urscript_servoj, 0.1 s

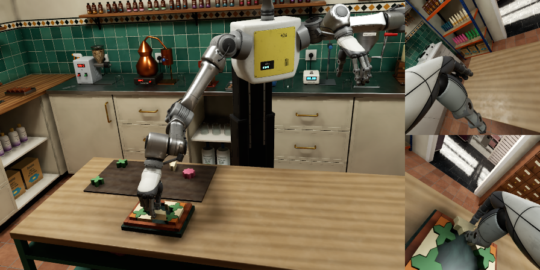R joints 12 44 11 74 25 -63 25, 573 -728 915, 1 0 -100, 79 -61 0, 4, tips 16 37 134, 17 67 135, 7 48 68, -11 46 60. L joints 89 49 -67 132 64 -97 98, 565 46 1263, 0 0 -100, -100 0 0, 104, tips 9 10 133, 25 -112 135, 6 -113 135, -11 -113 131. Torso joints 857. Base. Camera 1588 -876 1631, -87 29 -40, 34 94 -7
servoj([0.2163, 0.7694, 0.1928, 1.2895, 0.4377, -1.0942, 0.4380]) # right
rq_move(244) # right
set_thumb([0.016, 0.037, 0.134]) # right
set_index([0.017, 0.067, 0.135]) # right
set_middle([0.007, 0.048, 0.068]) # right
set_ring([-0.011, 0.046, 0.060]) # right
servoj([1.5462, 0.8635, -1.1706, 2.2971, 1.1225, -1.6884, 1.7173]) # left
rq_move(0) # left
set_thumb([0.009, 0.010, 0.133]) # left
set_index([0.025, -0.112, 0.135]) # left
set_middle([0.006, -0.113, 0.135]) # left
set_ring([-0.011, -0.113, 0.131]) # left
set_torso([0.857])
set_base([0.000, 0.000, 0.0000])

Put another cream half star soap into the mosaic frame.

servoj([0.2064, 0.7636, 0.1965, 1.3012, 0.4284, -1.0983, 0.4501]) # right
rq_move(255) # right
set_thumb([0.018, 0.054, 0.128]) # right
set_index([0.020, 0.050, 0.130]) # right
set_base([0.000, 0.000, -0.0003])
